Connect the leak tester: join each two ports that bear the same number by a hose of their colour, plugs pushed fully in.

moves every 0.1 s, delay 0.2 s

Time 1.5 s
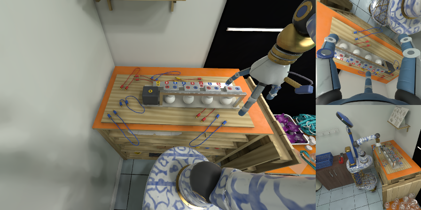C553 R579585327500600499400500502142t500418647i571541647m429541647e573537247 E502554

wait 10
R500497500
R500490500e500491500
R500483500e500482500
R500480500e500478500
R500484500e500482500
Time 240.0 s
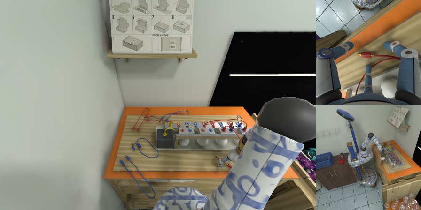C540 R599677334497600500454498589081t500452647i542525647m458524646e569547300 E500540

R500493500
R500486500
R499483500
R500483500
R500490500
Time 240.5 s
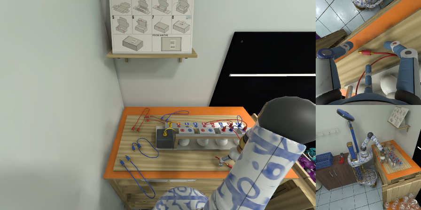C540 R599672334497600500454498589081t500452647i542525647m458524646e566545298 E500540

hold
hold
R501491500t500503500i498499500m502498500
R500479500t500508495i493496496m507496495
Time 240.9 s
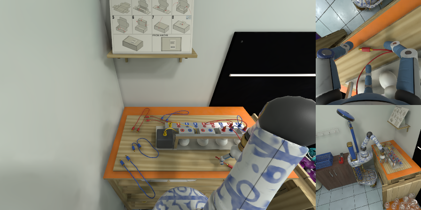C540 R599669334497600500454498589081t500452647i542525647m458524646e565544296 E500540

R499463500500498499500t500512491i490494491m510494491
R499451501498494497500t500512488i490494489m511494488
R497447504494486491500t500512491i489494490m511494491
R494449507490477486500t500508495i490494494m510494495
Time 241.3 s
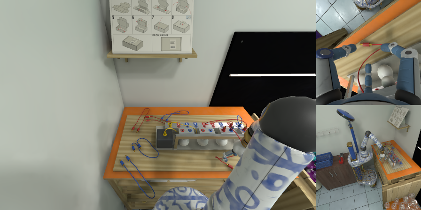C540 R599654334499600499451500587056t500464638i532518639m469518638e558539289 E500540

R492453509486471483500i491495497m509495498
R492465509484471483500t500502499i492495499m509494499
R494496508486477487500t500503500m505497500
R496529506489484491500t500505500i495497500m504497500
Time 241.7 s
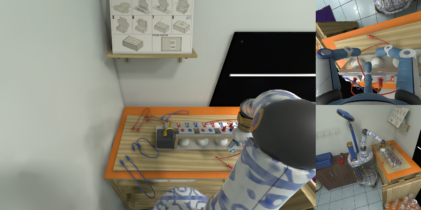C540 R597635337525596486425528560034t500472633i521512633m480511633e548535283 E500540

R498549503493491495500t500506500i496498500
R498555502497495498500t500505500m502499500
R499555500499497499500t500504500
R499553500t500500499i498499499m502499499
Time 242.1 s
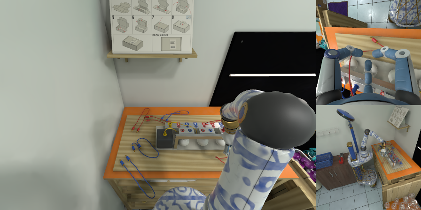C540 R596652338536591481419541543022t500479633i516509633m484509633e550540295 E500540

R499543500500499499500t500502498i496497497m504498497
R499531500t500501499i499499499m501500499
R500520499t500503499i497498498m503498498
R500511500t500501501i502502502m498501502
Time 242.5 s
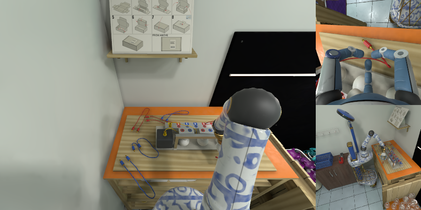C540 R596672338538591480419542541017t500481632i513507631m487507631e553548309 E500540

R500505500t500501501
hold
hold
Ri501500500
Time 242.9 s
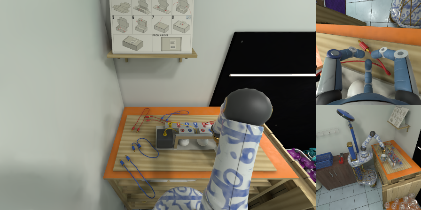C540 R596675338538591481419542541018t500482632i515509633m485508633e553549311 E500540

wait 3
R500501500
R500503500
R499505500
R499506499
R500506499
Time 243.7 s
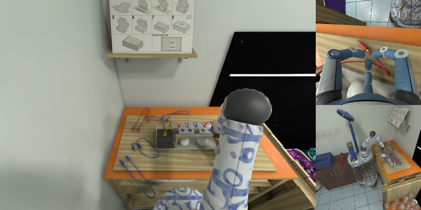C540 R596676338538591481419542541019t500482632i515509633m485508633e553550312 E500540

R500505499
R500505500
R500505500
R500505500
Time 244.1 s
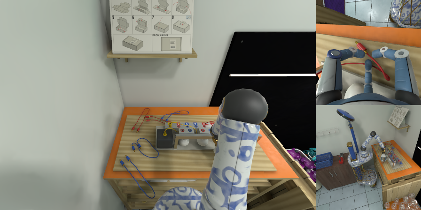C540 R596678338538591481419542541019t500482632i515509633m485508633e553551314 E500540

R500505500
R500505500
R500504500
R500499500
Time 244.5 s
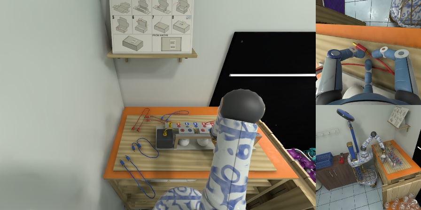C540 R596681338538591481419542541018t500483631i515509633m485508633e553553315 E500540

hold
hold
Rt500499501
hold
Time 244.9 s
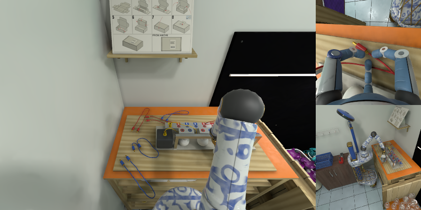C540 R596680338538591481419542541019t500483632i515509633m485508633e553552315 E500540

hold
Rt500503501i497498500m503498500
Rt500501500i498499499m502499499
Rt500503498i495497497m505497497
Rt500506496i492495494m508496494
Ri491495495m509495495
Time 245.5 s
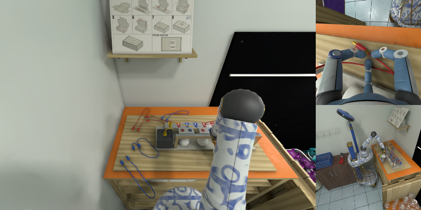C540 R596680338538591481419542541015t500484632i513508632m487507632e553552315 E500540

Rt500505498i494497497
Rt500498503i503503504m496503504
R500501500t500497504i504504505
Ri505504504m495504504
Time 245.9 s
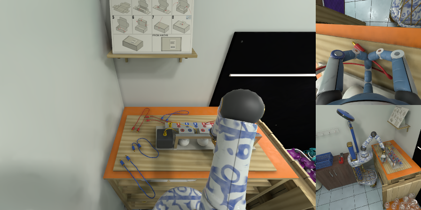C540 R596680338538591481419542541002t500490629i508504629m493503629e553552315 E500540

R500501500t500499501i502501502m498502502
Rt500503500i497498500m503499500
Rt500505500i495497499m505497499
R500501500i495497499
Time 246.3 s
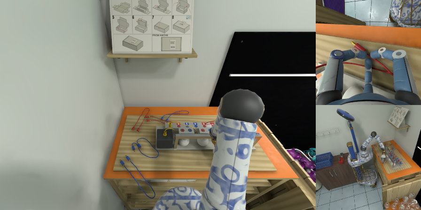C540 R596681338538591481419542541011t500488632i512507634m488507633e553553315 E500540

Rt500504501i495497500m504497500
Rt500504500i495497499m504497500
Rt500505500i494496499m505497499
Rt500501500i498498498m506497499
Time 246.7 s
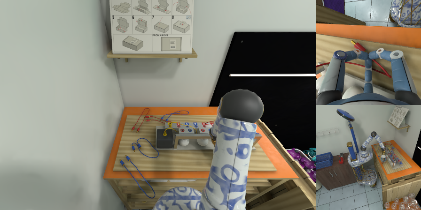C540 R596681338538591481419542541001t500493633i508505634m492505634e553553316 E500540

R501498499t500503498i494496495m505497496
R501494499t500506496i490494492m509495493
R500488500t500509494i486493489m511493490
R500484500
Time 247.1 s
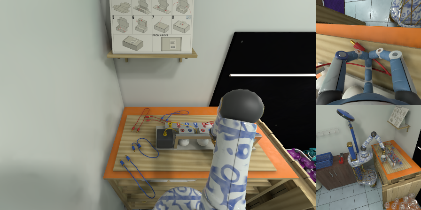C540 R596680338538591481419542541000t500494634i508504635m493504634e553552314 E500540

R500482500i487493490
R500483499
R500490500
R500496500
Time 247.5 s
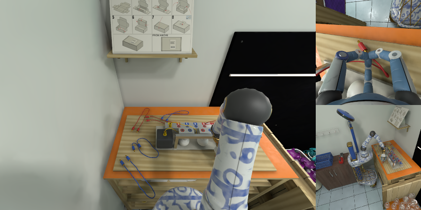C540 R596673338538591481419542542000t500494633i507504635m493503634e553548309 E500540

hold
R500500500
hold
hold
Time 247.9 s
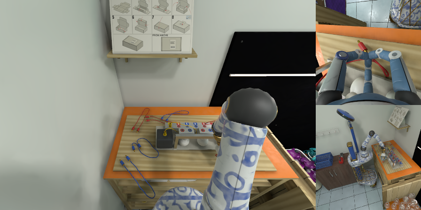C540 R596671338538591481419542541000t500494634i507504635m493503634e553547308 E500540

R500490501500501500500
R500477502501502500500
R500460503502502500500
R500447505502503500500
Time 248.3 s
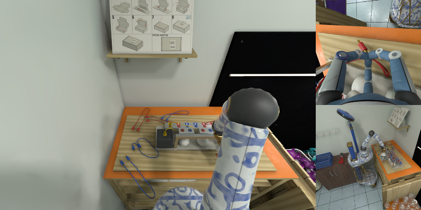C540 R596667338537591481420542543000t500494634i507504635m493503634e552545305 E500540

R499441505502504500500
R499440507503505500500
R498440513506508500500
R497444521510513499500
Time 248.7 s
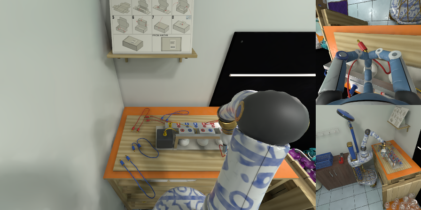C540 R595642341536592483422540549000t500494634i507504635m493503634e548537290 E500540

R496452534515522500500
R494461544519529501500
R493470549521532502500
R493474551523533504500
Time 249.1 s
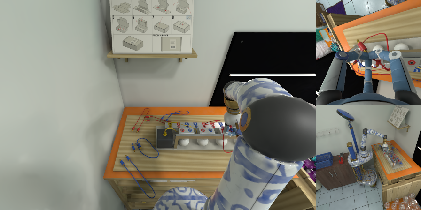C540 R593621355532594493442526577000t500494634i507504635m493503634e546536287 E500540

R493480552523534506500
R493489551522534507500
R493507551521533508500
R493524550520532509500
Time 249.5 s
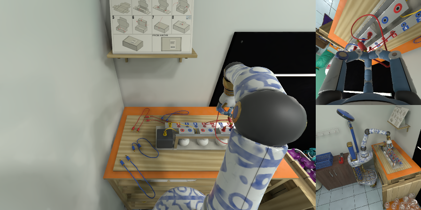C540 R589612377525596509488494599000t500495633i507504635m493503634e548539295 E500540

R494538545518530510500
R495546538516525509500
R496552528512519507500
R498556519508513505500
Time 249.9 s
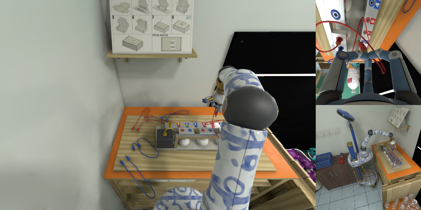C540 R586627397519595524533471590000t500495633i507503634m493503634e549546307 E500540

R499550511505507503500
R499541505504503502500
R499527502502501501500
R500515500
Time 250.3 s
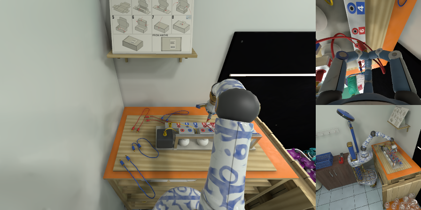C540 R585648403517594529547466582000t500495633i507503635m493503634e550552316 E500540

hold
R500502499
hold
hold
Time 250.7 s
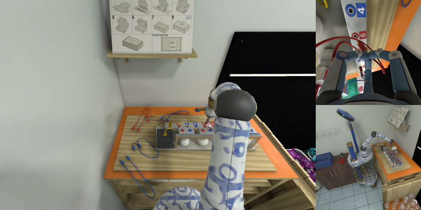C540 R585652403517594529547466582000t500495633i507503635m493503634e551553317 E500540

hold
hold
hold
R502500496
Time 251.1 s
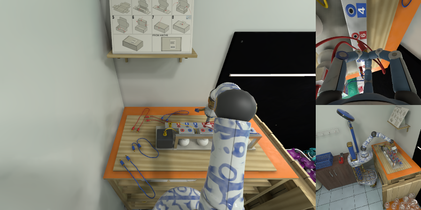C540 R585652403517594529547466582000t500495633i507503634m493503634e551553317 E500540

R505501491
R506502490
R505504492
R503507496
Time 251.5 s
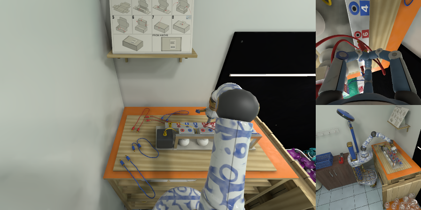C540 R587652400517594530547466582000t500495633i507503634m493503634e551552316 E500540

R501508499
R500506499
hold
hold
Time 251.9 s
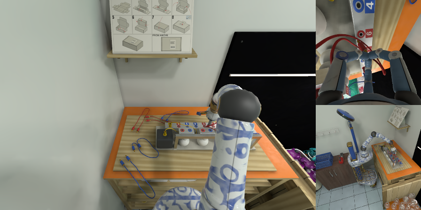C540 R587655399517594529547466582000t500495633i507503634m493503634e552553316 E500540

hold
hold
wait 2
R500497500501494498500
R499495500501487495500
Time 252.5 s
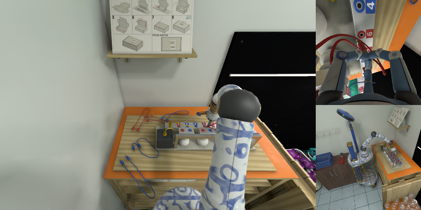C540 R587655399517594529547466582000t500495633i507503635m493503634e552553316 E500540

R499492499502478492500
R498489499503469488500
R497486499503465486500
R497484498502465484500
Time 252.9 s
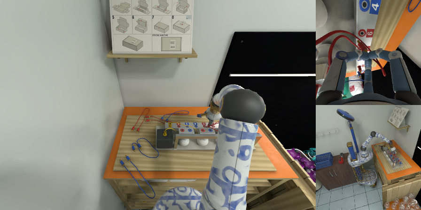C540 R587653399517592536522461589000t500495633i507503635m493503634e554549311 E500540

R497482498502465483500
R497477499501465484500
R497465499497468487500
R496455500493471490500
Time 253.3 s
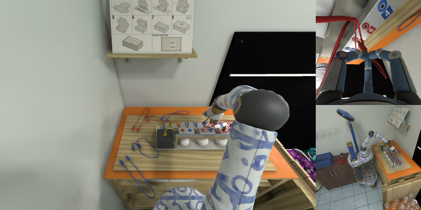C540 R585645399516586549463459584000t500495633i507503635m493503634e559545302 E500540

R493452500487471495500
R492453500483469498500
R492460500482466501500
R491471501483465503500
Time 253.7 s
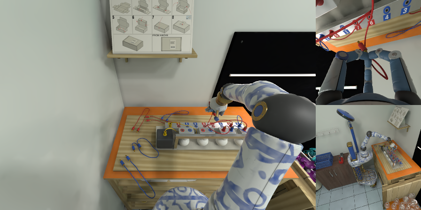C540 R583626398505591542425476562000t500495633i507503634m493503634e564544297 E500540

R491492501484464505500
R491515500486464508500
R492531500488464510500
R492541501490466511500
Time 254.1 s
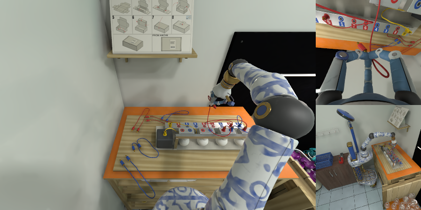C540 R579618398485598516403482519000t500495633i507503635m493503634e573555309 E500540

R493550501493474510500
R495553500497484507500
R498547499499492503500
R500536499499497501500
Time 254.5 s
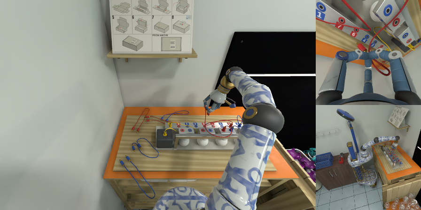C540 R575637397468595493408468480000t500495633i507503635m493503634e580572321 E500540

R500523500
R500512500
hold
R500501500
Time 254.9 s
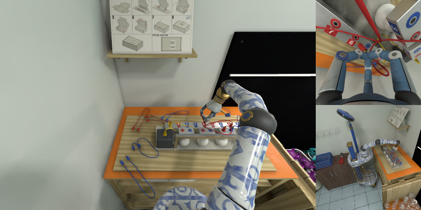C540 R575651397467594491409466475000t500495633i507503635m493503634e581577323 E500540

hold
hold
hold
hold
hold
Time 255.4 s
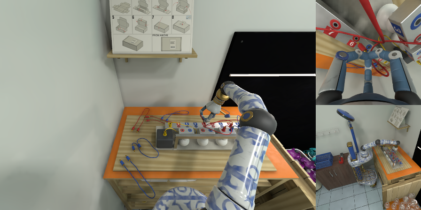C540 R575651397467594491409466475000t500495633i507503634m493503634e581577324 E500540

R501502499
R502505498
R503507497
R503506497
R501505499
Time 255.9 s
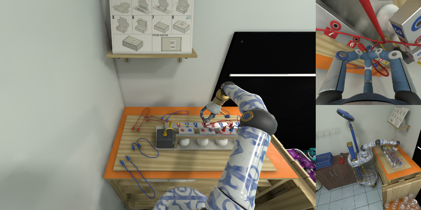C540 R575653396467594491409466476000t500495633i507503634m493503634e582577323 E500540

R500504501
R499504501
R499503501
R500503501
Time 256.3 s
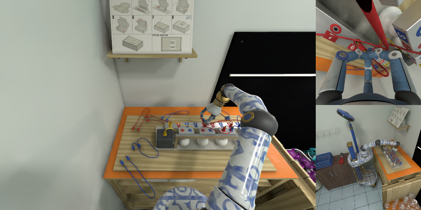C540 R576655396467594491409466476000t500495633i507503635m493503634e583578323 E500540

R502502501
R504501501
R506500502
R507501503
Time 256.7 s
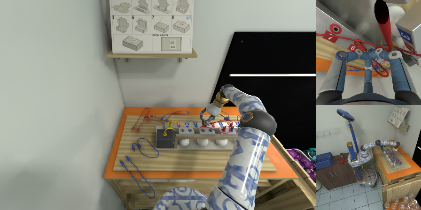C540 R576656397467594491409466475000t500495633i507504634m493503634e583579324 E500540

R508501502500499500500
R508501502
R508502502
hold
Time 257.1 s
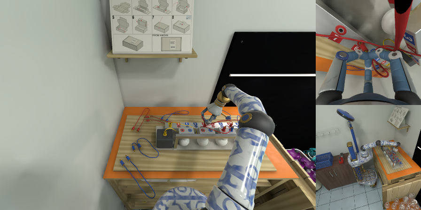C540 R579656398467594491410466475000t500495633i507504634m493503634e583581325 E500540

hold
hold
hold
hold
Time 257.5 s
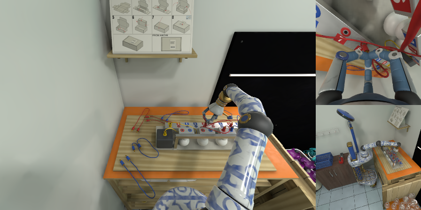C540 R581656398467594491410466475000t500495633i507504634m493503634e583582326 E500540

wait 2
R500504500
R500508500
R500512500
R499514500
R499514500
R499514500
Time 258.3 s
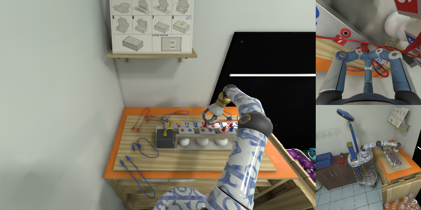C540 R581658398467594491410466474000t500495633i507504634m493504633e584583326 E500540

R499514500
R500512499
R500513499t500504498i492494495m508495496
R500514500t500503499i493494496m507495497
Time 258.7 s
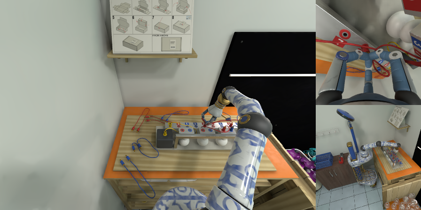C540 R580660399467594492410466474000t500496632i507505633m493505632e584584327 E500540

R500515500
R499515499t500503499
R499515499t500503499i491493496m508493496
Ri491492495m509493496
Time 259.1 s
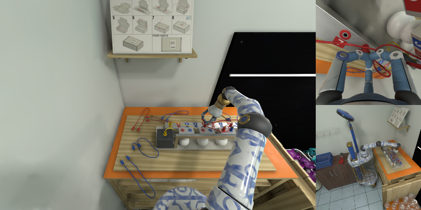C540 R580661399467594492409466474000t500497631i507506633m493506632e584584327 E500540

Rt500504498i490492494m510492495
Ri489491494m510492494
Rt500505498i489491493m511492494
R500503501500500500500t500505497i488491492m512491493
R500507500499500500500
R500510499t500504497i490492493m510493494
R500506499t500497499i497497496m503497497
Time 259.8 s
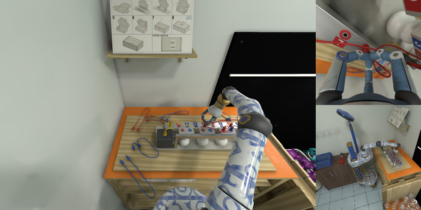C540 R580660399467594492409466474000t500496631i507506633m493505632e584583326 E500540

R500504499t500489501i506501499m495502499
R501503499t500487502i508504500m492504501
R501502500t500487503i509504501m491504502
R500499500t500494501i505503501m492504502
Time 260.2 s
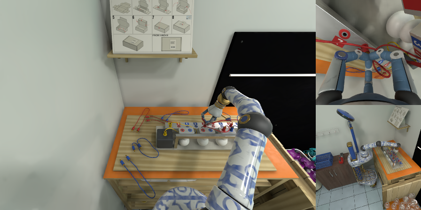C540 R580660398467594491409466475004t500491630i509506631m491506630e584583326 E500540

R501490500m497501501
R503478501t500501500m501500500
R499465499500503500500
R489454494499507500500
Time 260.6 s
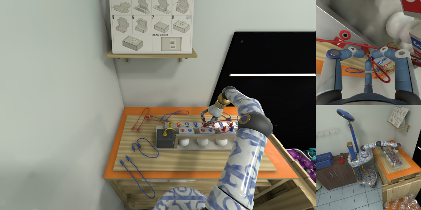C540 R581658398467594491409466475021t500482632i516509632m483509633e583582326 E500540

R480448489498510499500
R473448487498512499500
R464452484497515500500i499502501
R450457480496519500500i500510504
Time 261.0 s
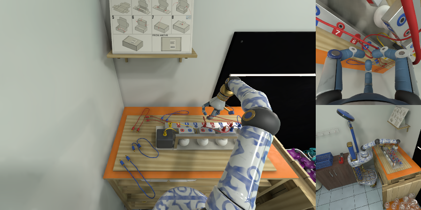C540 R576638395468594494407467486018t500483633i516502631m485509632e579568318 E500540

R435466477496523499500i501525508
R424475472495527498500i505530510
R424484469493529498500i507534510
R431490469493529499500i509535509
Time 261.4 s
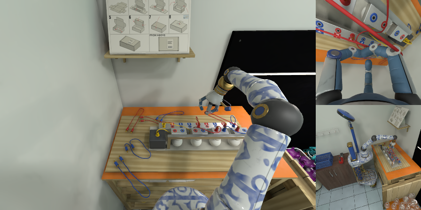C540 R558625386466594500407466511019t500482633i511487625m485509632e567550303 E500540

R436493470494529500500i513530507
R437494470495528501500i515526506
R433494469495527503500i517526507
R428493468495527503500i521527508
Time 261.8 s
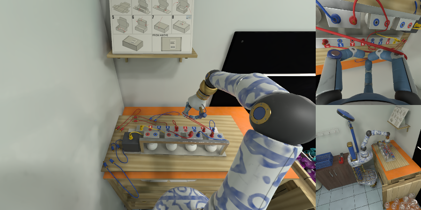C540 R533623374468595507419469550012t500483633i506503628m485509632e552538289 E500540

R428494469495526503500i524527508
R431496470496526504500t500499500i525525506
R427498470496526504500i526525506
R423506470495527503500i528524505
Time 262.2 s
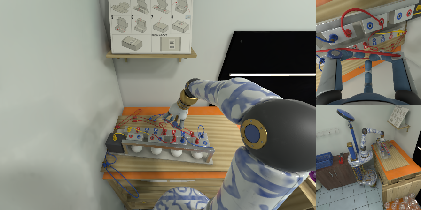C540 R509624361468594514446470578015t500482633i507508631m484509632e538534276 E500540

R509500506501495497500t500501501i519514504m505500500 B500500500
Rt500501500i493488498m509505499
Rt500501500i484482497m510506498
Ri487484496m503501499
